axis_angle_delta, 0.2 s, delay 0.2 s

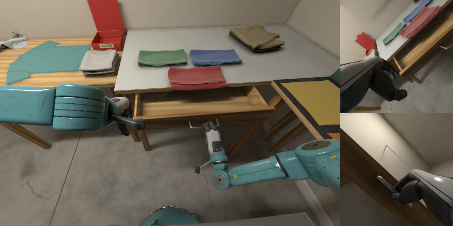R 490 -198 757, 91 0 -41, 41 0 91, 0, tips 15 45 123, 21 53 125, 5 50 123. L 420 107 922, -3 0 -100, -100 0 3, 44, tips 15 -17 124, 21 -76 125, 4 -77 125. Base. Head -5 52. Camera 171 -7 1288, 61 -5 -79, -9 -100 0

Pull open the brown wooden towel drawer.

right position: -4.2 0.1 0.0; rotation: -0.74 -0.32 0.60 0.2; thumb: 0.4 2.8 -1.5; index: -0.2 -2.2 -1.2; middle: 0.0 -0.6 -0.3
left position: 0.0 0.0 0.0; gripper: 4.4; thumb: 0.0 0.0 0.0; middle: -0.1 0.0 0.0
base: 0.0 0.0 0.0
